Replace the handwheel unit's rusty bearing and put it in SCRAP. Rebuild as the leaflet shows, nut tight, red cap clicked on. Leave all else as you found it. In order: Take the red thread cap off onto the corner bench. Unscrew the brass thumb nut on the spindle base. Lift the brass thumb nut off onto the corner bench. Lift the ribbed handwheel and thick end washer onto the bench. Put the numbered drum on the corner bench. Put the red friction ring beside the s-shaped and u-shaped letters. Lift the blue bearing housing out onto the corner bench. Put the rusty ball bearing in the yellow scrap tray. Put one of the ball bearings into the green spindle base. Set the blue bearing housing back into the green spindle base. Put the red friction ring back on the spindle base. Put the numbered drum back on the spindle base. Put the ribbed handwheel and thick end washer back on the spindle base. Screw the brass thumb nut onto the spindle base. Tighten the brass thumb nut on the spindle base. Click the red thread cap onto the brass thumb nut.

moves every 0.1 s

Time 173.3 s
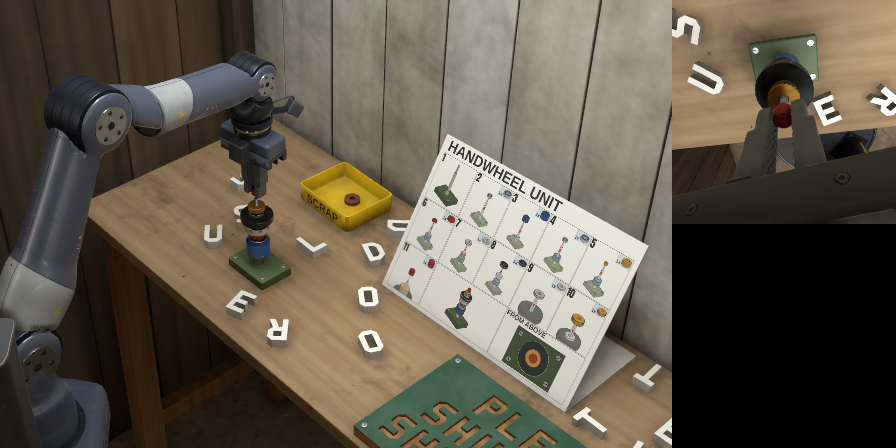C538 R465789643500600501578501437015e414709579

R500502500
R500505500
R499506499
R499506499
R500506499
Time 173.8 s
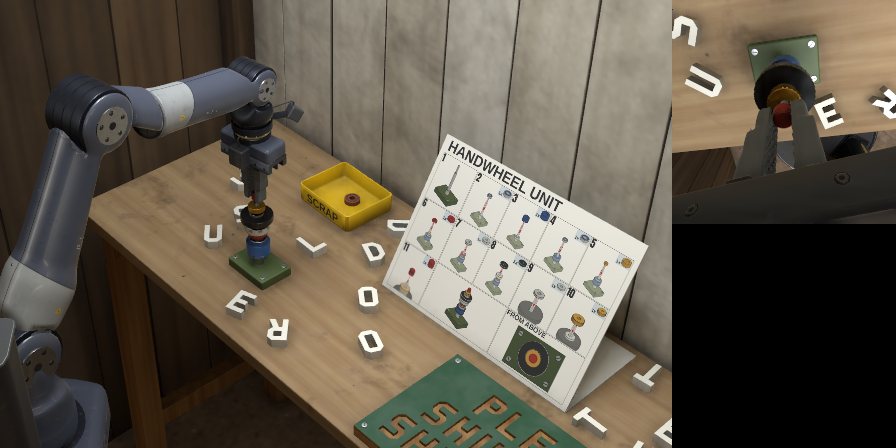C538 R465792643500600501578501437015e415709579

R500506499
R500506499
R500507500
R500509500
R500511500499500500500
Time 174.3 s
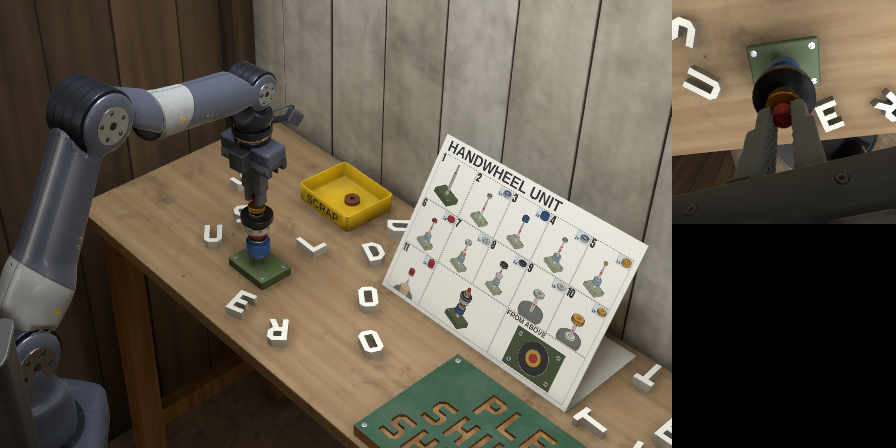C538 R465793643500600501578501437015e415709580

R499513499
R499514499
hold
hold
R500513500
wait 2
R500505500
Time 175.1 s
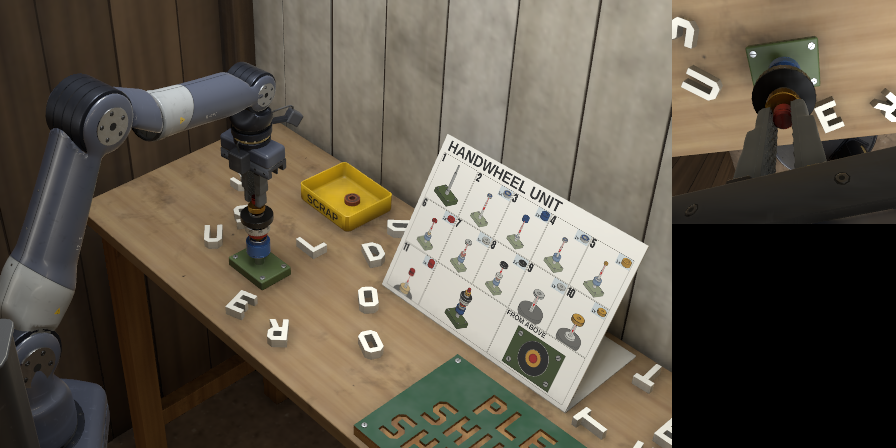C538 R465794643501600501578500437015e415709580

R500499500
R500497500
hold
hold
hold
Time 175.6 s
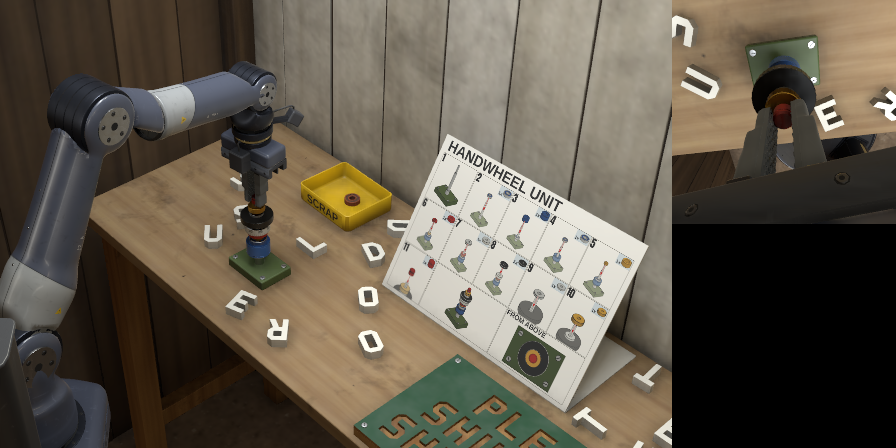C538 R465794643500600500578500437015e415710580

hold
R500499499
hold
hold
hold
R500499499500500500500
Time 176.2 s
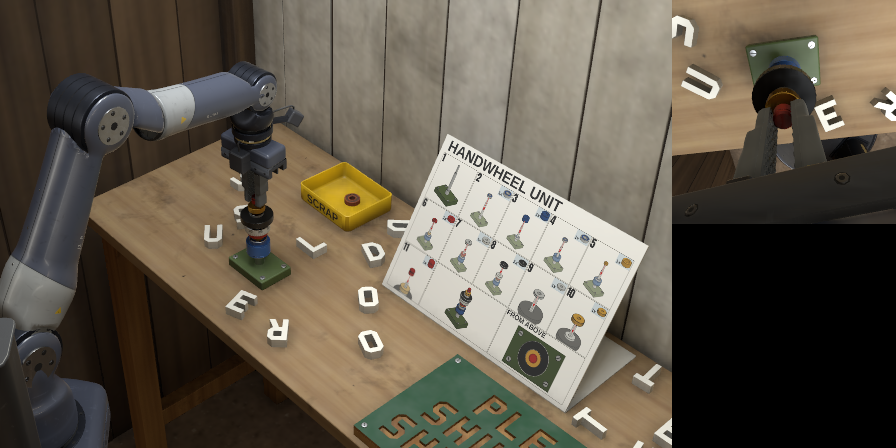C538 R465794643500600500578501437015e415709580

hold
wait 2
R500499499500500500514
hold
hold
R499500500
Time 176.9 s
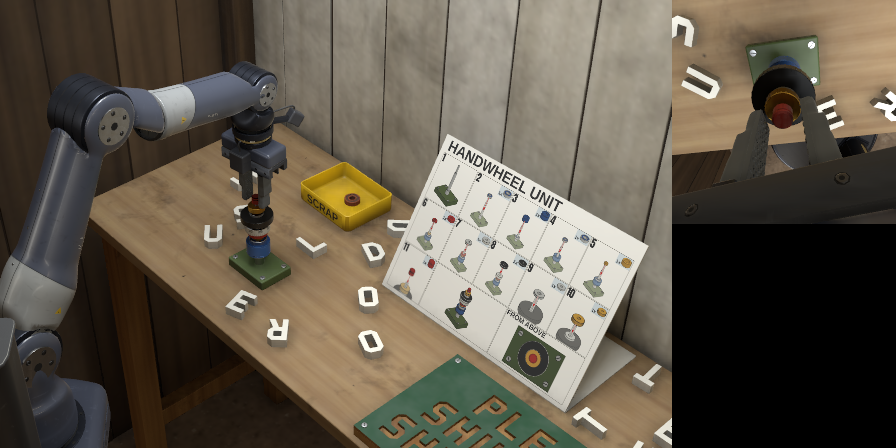C538 R465794642499600501578501437029e415709579

R499498500500500500521
R500492500500500499500
R499482498
R495470495
R491463490
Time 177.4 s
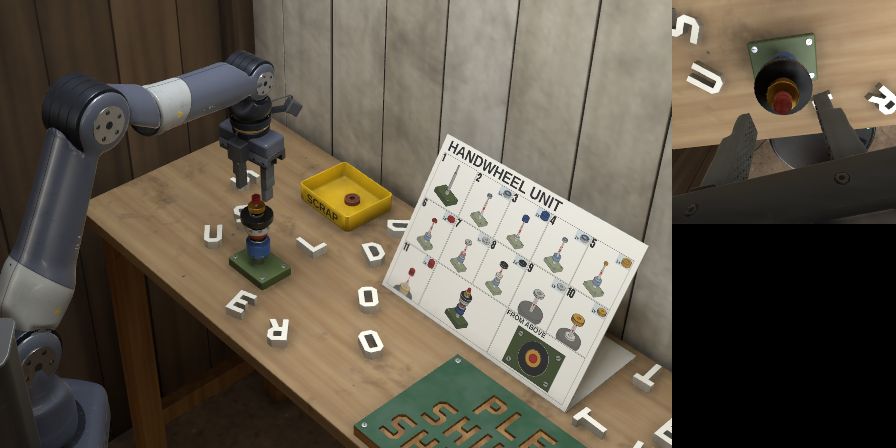C538 R465786642500600500578500437050e413708577

R486463483
R483469478
R485478481
R490488488
R496495495
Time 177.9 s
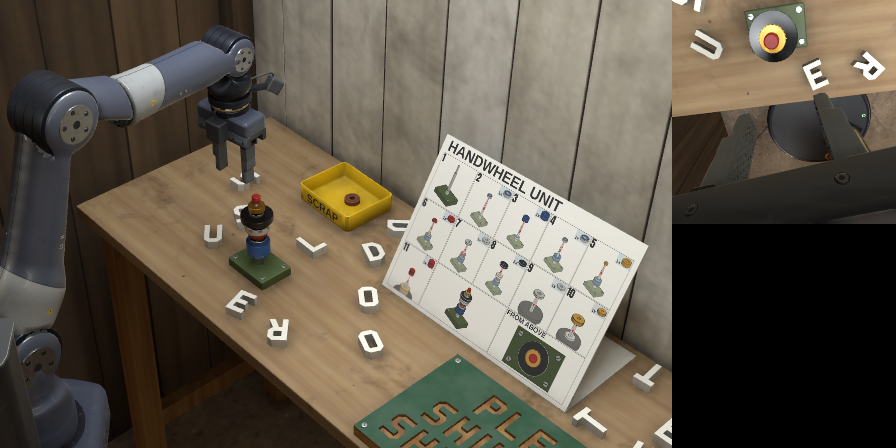C538 R458772633501600501578500437050e405701568

hold
hold
hold
hold
hold
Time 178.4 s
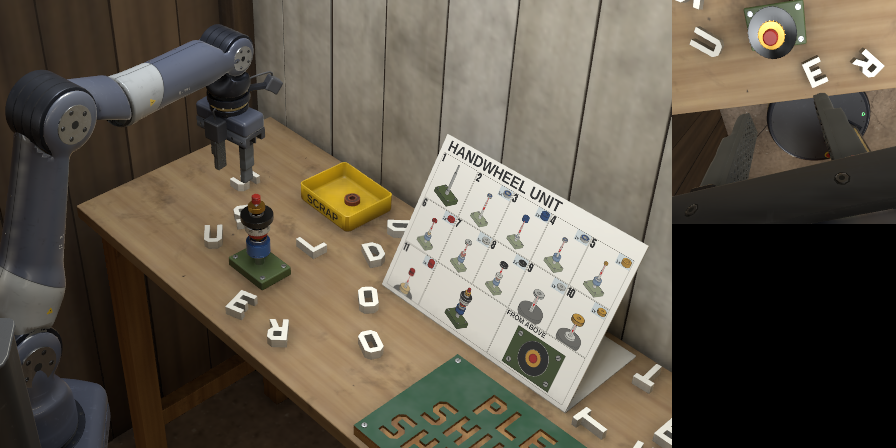C538 R457772633500600500578500437050e405701568

hold
hold
hold
hold
hold
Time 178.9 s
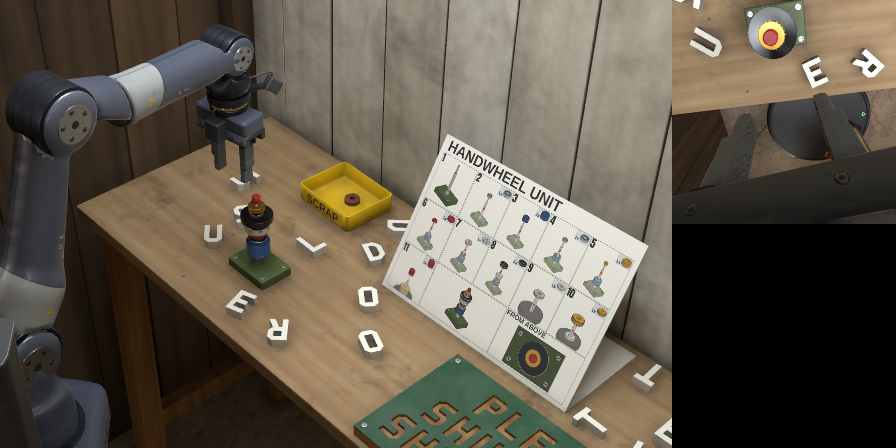C538 R458772633500600500578500437050e405701568

done
